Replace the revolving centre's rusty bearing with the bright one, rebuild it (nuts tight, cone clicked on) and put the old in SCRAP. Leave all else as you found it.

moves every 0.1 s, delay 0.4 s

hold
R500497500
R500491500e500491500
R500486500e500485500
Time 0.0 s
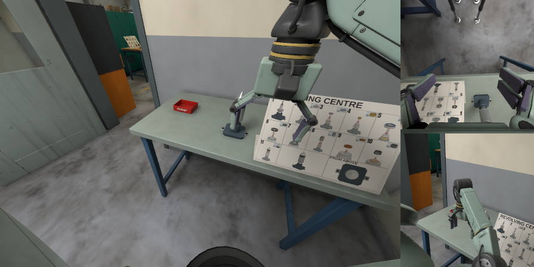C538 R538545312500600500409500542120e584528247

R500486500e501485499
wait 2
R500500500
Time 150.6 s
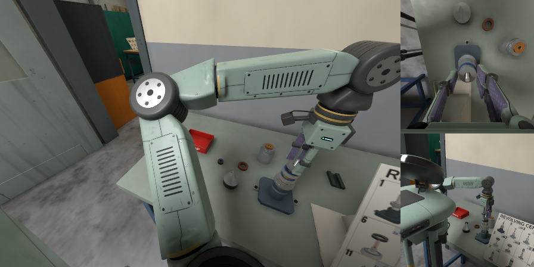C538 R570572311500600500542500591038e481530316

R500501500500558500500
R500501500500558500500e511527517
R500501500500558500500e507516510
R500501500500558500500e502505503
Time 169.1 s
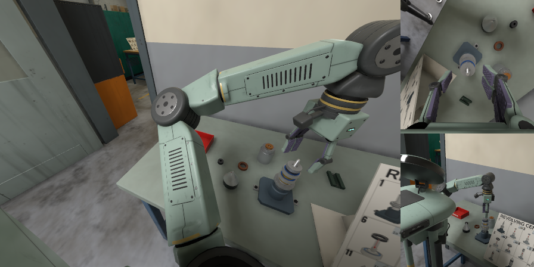C538 R569564311500600500472500596069e487538323

R507515557500481500500e508504505
R506525552501481500500
R506533546502481500500
R504545536501481500500
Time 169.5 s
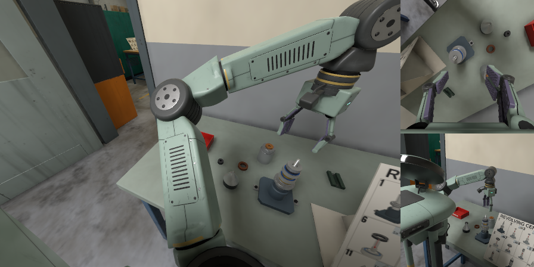C538 R571558325500600499447500585079e489534321

R503551524501482500500
R502549512501482500500
R501539504501483499500
R500523500501488499500
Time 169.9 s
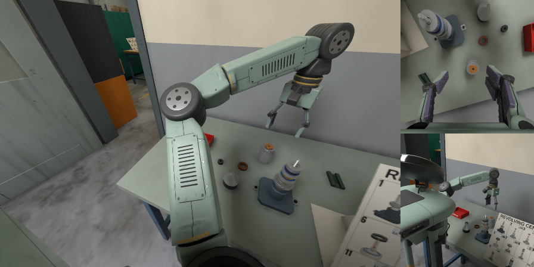C538 R574568346499600499426500567079e493538324

hold
hold
hold
R501510500500500500496
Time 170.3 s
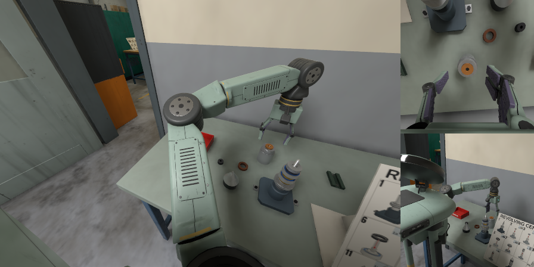C538 R575587353499600499411500546079e491545327

R501520500
R500526500
R500525500
R500525500
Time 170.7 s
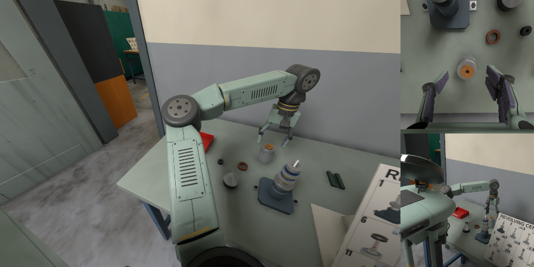C538 R575589353500600500409500542079e490546327

R500522500
R500513501
R500505500
hold
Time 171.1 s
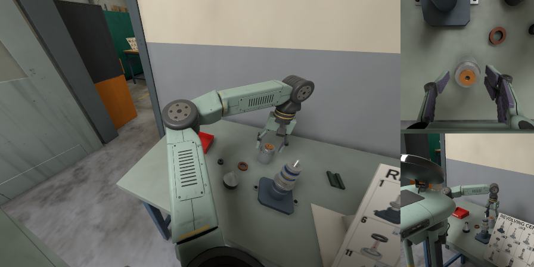C538 R575597353500600500409500542075e489550329

hold
R500500500500500500471
hold
hold
